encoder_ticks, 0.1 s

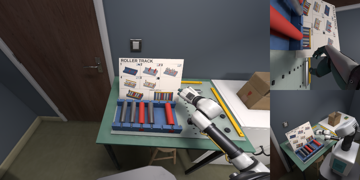R joints -14 47 114 10 -33 -11, 476 -432 116, 54 -48 -69, 79 57 22, 41, tips 15 19 125, 24 74 125, 6 75 125, -10 40 66, -21 39 59. Torso joints 448. Base. Camera 70 -22 654, 69 -14 -71, -20 -98 0
1883,2582,3342,2167,1672,1921,41,15,19,125,24,74,125,6,75,125,-10,40,66,-21,39,59,448,0,0,2048

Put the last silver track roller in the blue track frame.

1959,2544,3241,2115,1656,1979,41,15,19,125,24,74,125,6,75,125,-10,41,65,-21,39,60,448,0,0,2048
